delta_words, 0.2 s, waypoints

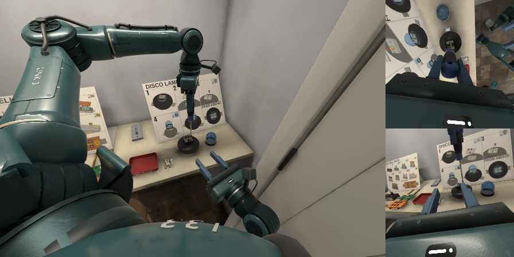R 45 354 263, -54 0 84, 84 0 54, 50. L -8 254 440, 0 100 0, -13 0 -99, 32. Base. Head 33 40. Camera 494, 0 64 76, 100 0 0

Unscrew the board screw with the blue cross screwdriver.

R right 0 L left 1 up 2 near 1 cw 26 close 32 B500500500
